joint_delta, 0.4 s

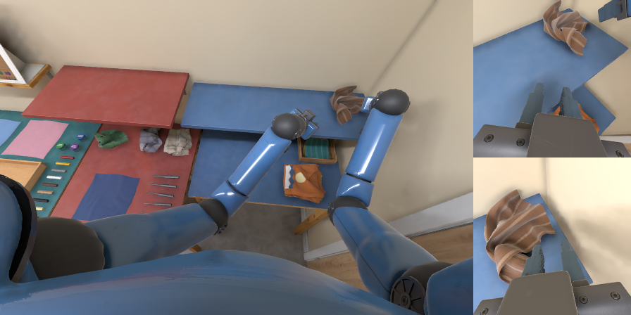R joints 17 29 98 -7 -81 -3, 685 -432 1213, 64 -32 -70, -33 -94 13, 29. L joints -39 27 94 0 -66 -8, 604 -202 1202, 64 -51 -58, -68 -72 -12, 28. Torso joints 844. Base. Camera 98 7 1754, 51 6 -86, 11 -99 0

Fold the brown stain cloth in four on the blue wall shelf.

R501514436498552511500 L469605293490609500497 B500500500
